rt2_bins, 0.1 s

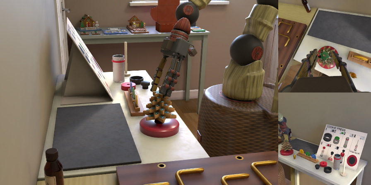R 402 180 154, 37 33 -87, 48 -87 -12, 55. Camera 563 1211 512, -8 -94 -34, -100 8 0

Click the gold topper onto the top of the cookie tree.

0 123 121 134 125 129 125 176
